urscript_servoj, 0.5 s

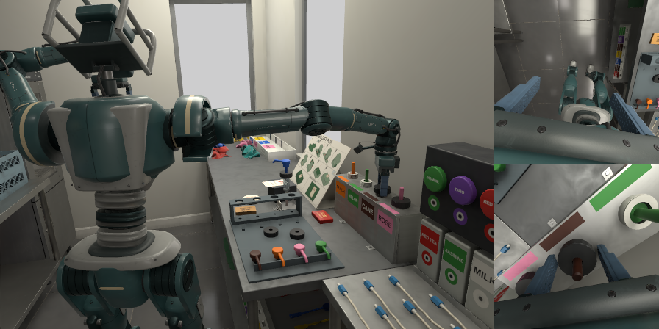R joints -56 97 24 35 119 -76 -134, 255 -783 190, 0 0 -100, 98 -19 0, 64. L joints 142 41 -102 112 134 -97 70, 322 144 487, 0 0 -100, 0 -100 0, 110. Torso joints 476. Base. Camera -796 -425 595, 96 9 -28, 8 -100 -5
servoj([-0.9760, 1.6944, 0.4192, 0.6052, 2.0853, -1.3271, -2.3321]) # right
rq_move(107) # right
servoj([2.4776, 0.7113, -1.7811, 1.9516, 2.3447, -1.6970, 1.2163]) # left
rq_move(0) # left
set_torso([0.476])
set_base([0.000, 0.000, 0.0000])

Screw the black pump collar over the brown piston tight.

servoj([-0.9665, 1.6889, 0.4189, 0.6078, 2.0792, -1.3239, -2.3359]) # right
rq_move(137) # right
servoj([2.4783, 0.7121, -1.7808, 1.9526, 2.3450, -1.6970, 1.2168]) # left
